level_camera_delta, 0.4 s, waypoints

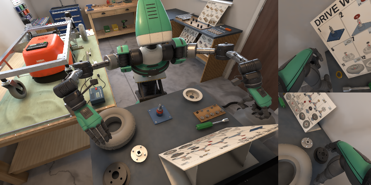R -203 492 299, 0 100 0, 74 0 -68, 96, tips 15 -12 123, 21 106 124, 4 106 125, -13 107 122, -28 104 102. L 483 529 379, -1 100 0, -48 0 87, 29, tips 16 -17 107, 16 -77 108, 6 -44 74, -10 -40 66, -22 -39 60. Base. Camera 690, -5 69 73, 100 7 0

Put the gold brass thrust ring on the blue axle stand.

R500500500 L513624501499499500500t501501500i500500500m500500500r500500500l500500500 B500500500
